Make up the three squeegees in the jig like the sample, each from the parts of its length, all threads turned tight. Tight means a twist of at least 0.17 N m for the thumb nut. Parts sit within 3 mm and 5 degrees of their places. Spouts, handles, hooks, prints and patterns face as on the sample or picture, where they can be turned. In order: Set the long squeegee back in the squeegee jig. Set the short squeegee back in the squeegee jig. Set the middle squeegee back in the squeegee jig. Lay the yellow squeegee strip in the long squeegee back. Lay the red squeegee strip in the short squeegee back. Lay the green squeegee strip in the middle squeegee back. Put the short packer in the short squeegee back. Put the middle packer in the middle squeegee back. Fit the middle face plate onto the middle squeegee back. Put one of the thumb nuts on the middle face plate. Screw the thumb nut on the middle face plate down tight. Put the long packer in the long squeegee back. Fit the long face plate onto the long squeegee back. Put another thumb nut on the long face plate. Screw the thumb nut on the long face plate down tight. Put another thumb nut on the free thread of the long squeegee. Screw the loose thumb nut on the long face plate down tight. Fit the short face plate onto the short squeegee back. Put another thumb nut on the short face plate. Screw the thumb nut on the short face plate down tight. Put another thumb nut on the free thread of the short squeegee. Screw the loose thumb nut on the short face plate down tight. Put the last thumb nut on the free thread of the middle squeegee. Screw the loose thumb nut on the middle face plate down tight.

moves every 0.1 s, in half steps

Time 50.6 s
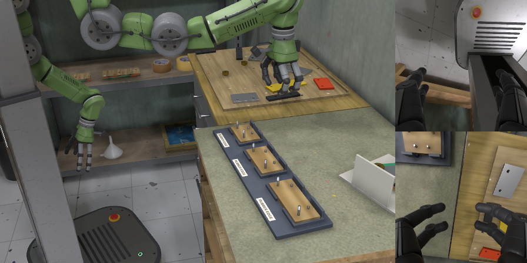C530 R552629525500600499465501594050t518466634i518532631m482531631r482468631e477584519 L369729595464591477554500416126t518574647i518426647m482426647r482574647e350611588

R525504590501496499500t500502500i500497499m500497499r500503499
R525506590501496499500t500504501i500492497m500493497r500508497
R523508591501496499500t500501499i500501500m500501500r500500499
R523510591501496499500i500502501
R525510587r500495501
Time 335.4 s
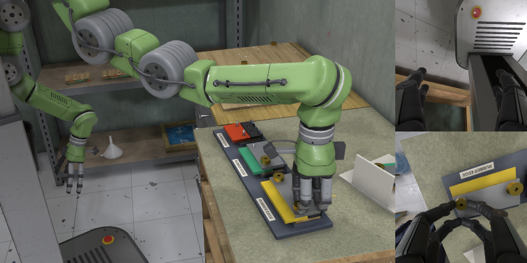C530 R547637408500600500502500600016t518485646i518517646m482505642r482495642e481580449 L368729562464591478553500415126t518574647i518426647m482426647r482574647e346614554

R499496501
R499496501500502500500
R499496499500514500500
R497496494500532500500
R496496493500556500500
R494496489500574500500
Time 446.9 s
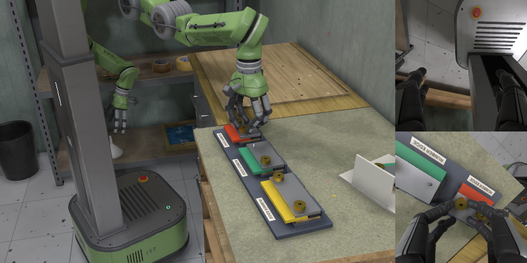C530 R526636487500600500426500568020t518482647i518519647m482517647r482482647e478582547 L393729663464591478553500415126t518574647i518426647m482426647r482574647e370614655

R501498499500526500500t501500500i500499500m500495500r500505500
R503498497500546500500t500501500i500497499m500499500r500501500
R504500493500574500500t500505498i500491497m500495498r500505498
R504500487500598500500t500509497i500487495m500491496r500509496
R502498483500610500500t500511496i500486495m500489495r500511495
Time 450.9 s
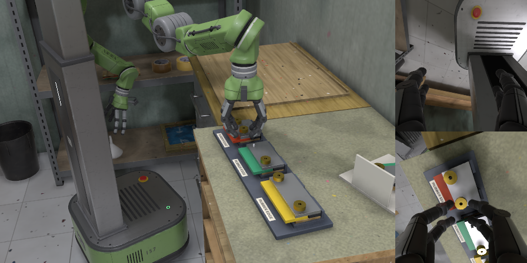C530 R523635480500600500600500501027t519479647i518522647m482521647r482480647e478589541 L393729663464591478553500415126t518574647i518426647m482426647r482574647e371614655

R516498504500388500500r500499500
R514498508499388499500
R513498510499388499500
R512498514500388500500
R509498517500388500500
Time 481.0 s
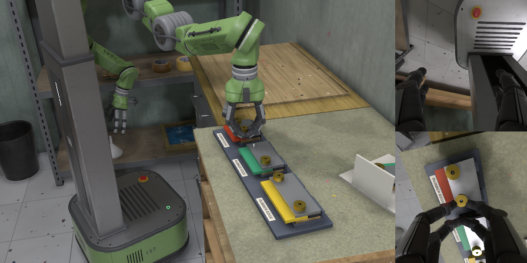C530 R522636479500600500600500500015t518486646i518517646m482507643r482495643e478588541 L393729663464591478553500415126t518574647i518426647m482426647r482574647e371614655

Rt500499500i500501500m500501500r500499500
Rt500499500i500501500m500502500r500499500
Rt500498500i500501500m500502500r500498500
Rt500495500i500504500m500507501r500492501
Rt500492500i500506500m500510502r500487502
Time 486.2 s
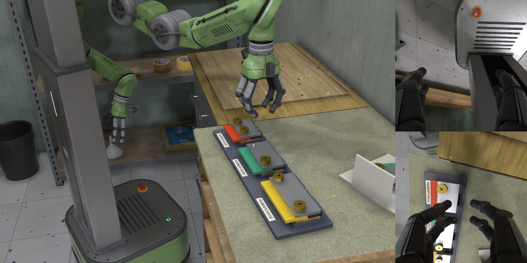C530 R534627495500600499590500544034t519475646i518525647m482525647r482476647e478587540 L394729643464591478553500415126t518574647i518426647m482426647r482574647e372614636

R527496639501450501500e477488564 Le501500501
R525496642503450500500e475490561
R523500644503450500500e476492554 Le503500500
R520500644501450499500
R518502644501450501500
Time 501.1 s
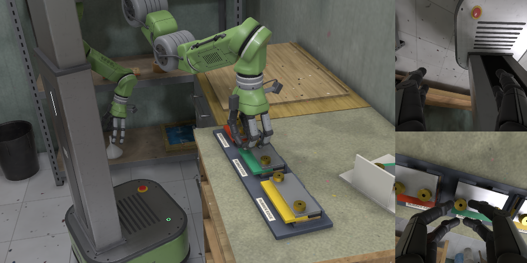C530 R524636465500600500560500420025t519480645i518521646m482510643r482490643e480597524 L394729643464591478553500415126t518574647i518426647m482426647r482574647e372614635

R511498488499384499500t500501500m500506501r500494501
R514496491499382499500t500500501m500508503r500492503e507476496 Le501500499
R514496497500382500500
R517496500500382500500
R516498504499382499500i500501500
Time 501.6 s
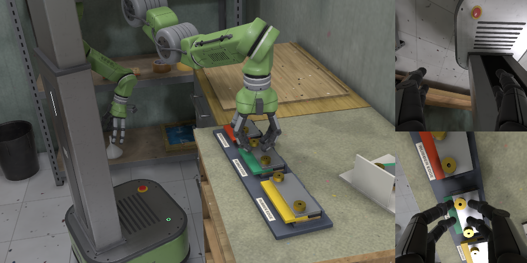C530 R528636463500600500599500513025t519480646i518520647m482518646r482482646e482591522 L394729643464591478553500415126t518574647i518426647m482426647r482574647e372614635

R516498507499382499500t500499500m500502500r500498500
R513498510500382500500
R513496512500382500500
R510496515499382499500m500501500
R506498520499382499500m500501501r500499501
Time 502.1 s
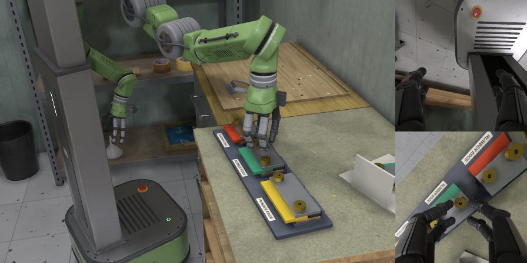C530 R532635466501600500538500593026t519479646i518521647m482520646r482480646e483588524 L394729643464591478553500415126t518574647i518426647m482426647r482574647e372614636

R502498518499382501500m500501501
R498498520499382501500r500499501
R496498518500382500500m500501500r500499500
R492500517500384500500
R488498516500384500500
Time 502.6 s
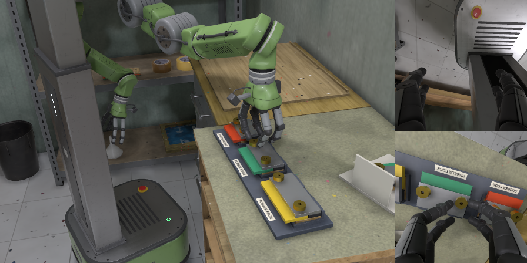C530 R531635470500600500439500579026t519479646i518521647m482521647r482479647e481586527 L394729643464591478553500415126t518574647i518426647m482426647r482574647e372614636

R485498513500382500500
R483498509500380500500
R482500508500380500500
R480498503500382500500
R482498499500382500500
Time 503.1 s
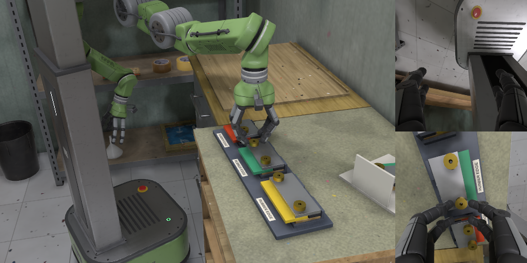C530 R527635472500600500401500485026t519479646i518521647m482521647r482479646e478583530 L394729643464591478553500415126t518574647i518426647m482426647r482574647e372614636

R482498496500382500500
R483500492500382500500e492476500 Le501500499
R487502490500388500500e494478497
R490502490500406500500e497482497
R493502493500430500500 Le497502500
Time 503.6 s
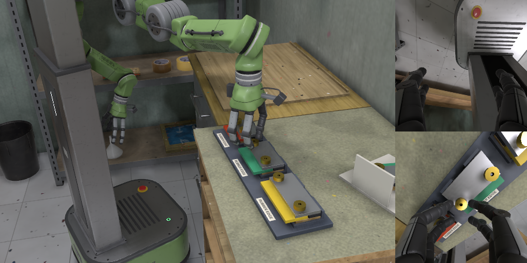C530 R524636470500600500454500411026t519479646i518521647m482521647r482479646e476578530 L394729643464591478553500415126t518574647i518426647m482426647r482574647e372613636

R496500496499462499500
hold
hold
hold
Rt500502500i500497500m500497500r500502500
R499500501501502501500t500505500i500495500m500495500r500505500
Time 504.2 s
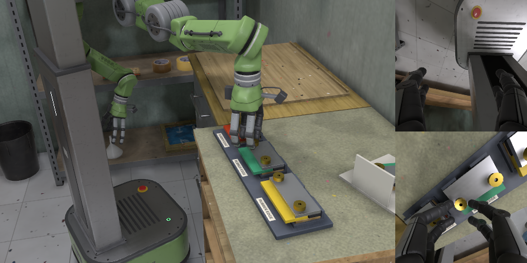C530 R523636469501600500464500407024t519480646i518520647m482520647r482479646e476578530 L394729643464591478553500415126t518574647i518426647m482426647r482574647e372614635

R499500504501504501500i500495500
R499500504500510500500t500505500i500495500m500495500r500505500
R500498506500526500500t500499500i500499500m500495500r500505500
R502500507500548500500m500495500r500505500
R506500511500578500500t500505498i500493497m500496498r500504498
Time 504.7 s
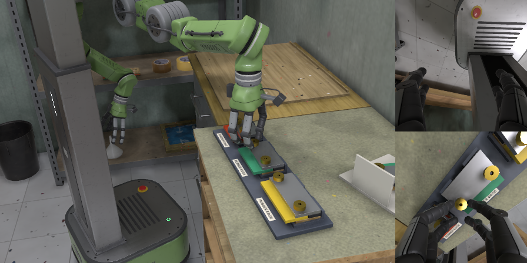C530 R524636470500600500441500419022t519481647i518519647m482513647r482487647e476579530 L394729643464591478553500415126t518574647i518426647m482426647r482574647e372614635

R510500512500604500500t500509497i500488495m500493496r500507496
R514498511500616500500t500511496i500484494m500490495r500510495
R516498510500618500500
R517498505500620500500
R517498502500618500500t500509497r500503499e513508493
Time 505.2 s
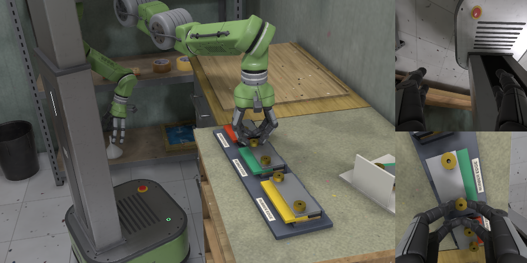C530 R528636472500600500400500509017t518483646i518517646m482506643r482494643e478584530 L394729643464591478553500415126t518574647i518426647m482426647r482574647e372614635

R517498497500618500500
R517498494500620500500
R514498491500620500500
R511498488500620500500
R508498486500618500500
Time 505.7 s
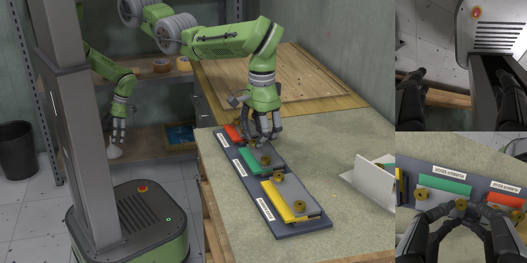C530 R531636469500600500459500591017t518483646i518517646m482506643r482493643e481586527 L394729643464591478553500415126t518574647i518426647m482426647r482574647e372614635

R504498484500618500500
R500498483500620500500
R497498483500620500500
R493498485500618500500
R490498488500620500500
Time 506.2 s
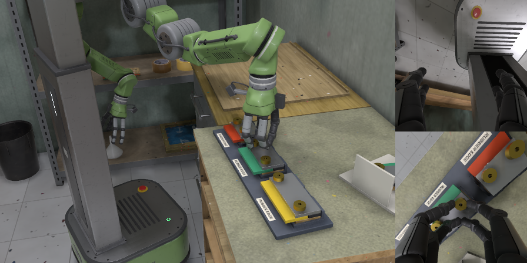C530 R531636465500600500560499580017t518483646i518517646m482506643r482493643e483589523 L394729643464591478553500415126t518574647i518426647m482426647r482574647e372614635

R486498489499620501500
R484498493500620500500
R483498495500618500500
R482498499500620500500
R480498503500620500500
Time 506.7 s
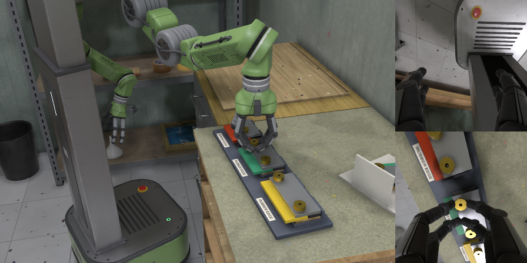C530 R527636463500600500599500486017t518483646i518516646m482506643r482493643e482593522 L394729643464591478553500415126t518574647i518426647m482426647r482574647e372614635

R482498508500618500500
R485498510500618500500
R485498513500618500500
R488498516500620500500
R492500517500616500500
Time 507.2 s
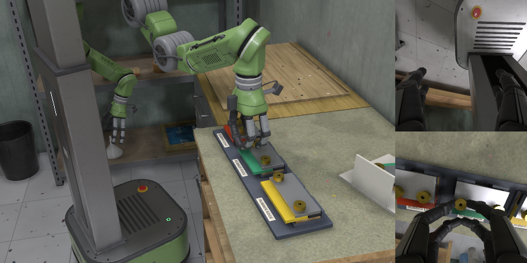C530 R523637466500600500536500407017t518483646i518516646m482506643r482493643e479598524 L394729643464591478553500415126t518574647i518426647m482426647r482574647e372614635

R496498516500596500500
R499498513500570500500
R499498507500538500500
R499498504t500509497i499489496m500499500r500501500
Rt500506498i499493498m500503501r500497501
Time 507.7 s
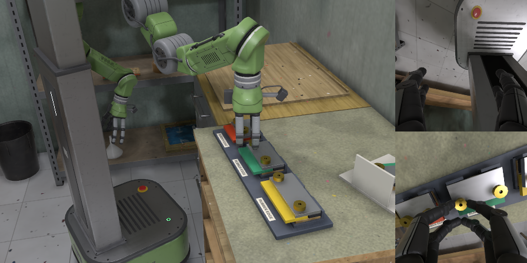C530 R523637468500600500494500400017t518483646i518517646m482507643r482493643e479600526 L394729643464591478553500415126t518574647i518426647m482426647r482574647e372614635

Rt500505499i499494499m500504502r500496502
Rt500503499i500495499m500502501r500498501
R499498501500498500500t500501500i500498500m500499500r500501500
R499498501500496500500t500500499i500500499m500498499r500502499
R499498499500492500500t500499500i500501499m500499499r500501499
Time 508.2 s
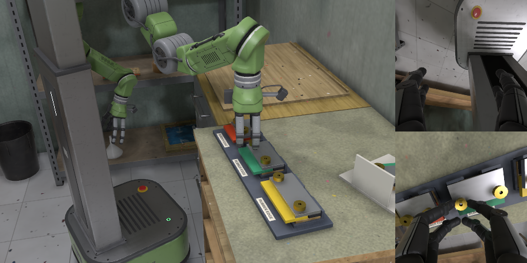C530 R523636468500600500496500400020t518482647i518518647m482508644r482492644e479600526 L394729643464591478553500415126t518574647i518426647m482426647r482574647e372614635

R499498499500484500500t500498499i500501499m500501499r500499499
R500496497500468500500t500497500i500502500m500503500r500497500
R500494494500450500500t500496500i500503500m500504500r500496500
R501496490500420500500t500498500
R504496487500396500500m500504501r500496501e504476490 Le500498500
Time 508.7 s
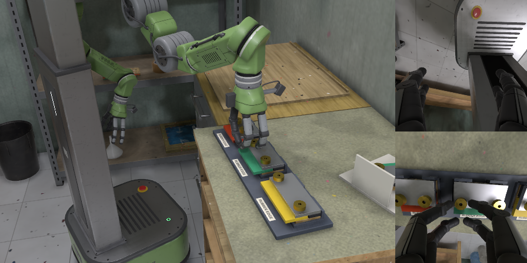C530 R523636466500600500542500409027t518478646i518521647m482511643r482488643e479598525 L394729643464591478553500415126t518574647i518426647m482426647r482574647e372614635

R510498487500386500500m500507502r500493502
R512498490500384500500m500508502r500493502
R515498493500382500500m500507502r500493502
R515498495500382500500
R517496500499382499500m500503501
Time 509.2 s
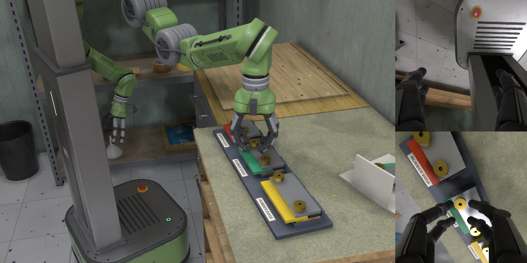C530 R527636463500600500600500491027t518479646i518522647m482520646r482480646e481592522 L394729643464591478553500415126t518574647i518426647m482426647r482574647e372614635

R516498504500382500500
R516498507500382500500
R513498510500382500500
R512498514501382499500
R509498517500382500500
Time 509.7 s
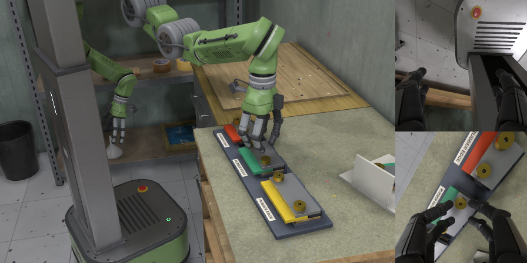C530 R531636465500600500565500576027t518479646i518522647m482521646r482480646e483589523 L394729643464591478553500415126t518574647i518426647m482426647r482574647e372614635

R506498517500382500500
R502498518499382499500
R499498518500384500500
R495498520500384500500
R492498517500382500500
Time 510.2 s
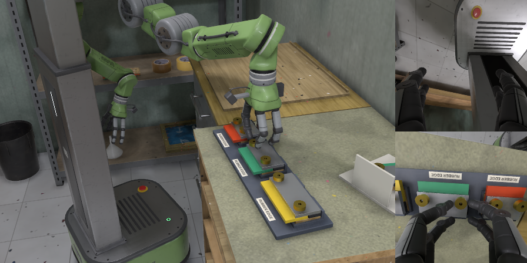C530 R531636470500600500457500590027t518479646i518522647m482521646r482480646e482586527 L394729643464591478553500415126t518574647i518426647m482426647r482574647e372614636

R488500516500380500500
R485498513500382500500
R483498512500382500500e486480512 Le501500499
R483498506500382500500
R480500503500382500500
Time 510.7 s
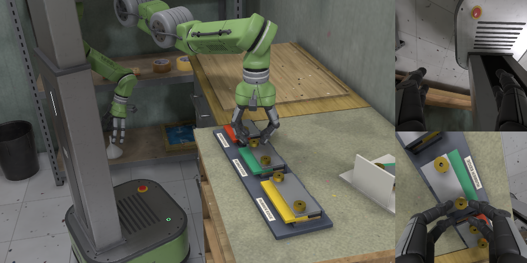C530 R528636472500600500400500506027t518479646i518522647m482521646r482480646e478583530 L394729643464591478553500415126t518574647i518426647m482426647r482574647e372614635

R482500499500382500500
R482498496500382500500
R484498493500382500500
R486500489500386500500
R490502490500406500500
